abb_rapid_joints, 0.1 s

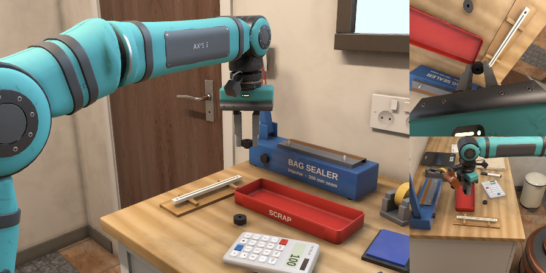R joints -30 10 80 0 90 -26, 667 343 138, 0 0 -100, -82 57 0, 24. Base. Camera 246 -423 417, 37 88 -29, 92 -39 -4
MoveAbsJ [-29.6,9.6,80.3,-0.2,89.7,-25.7], vmax, fine, tool0;
g_MoveTo 24.1;
Set_base [0.0,0.0,0.0];

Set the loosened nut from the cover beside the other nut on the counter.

MoveAbsJ [-30.1,2.1,90.1,-0.2,87.7,-25.1], vmax, fine, tool0;
g_MoveTo 0.0;
Set_base [-0.2,-0.1,0.0];
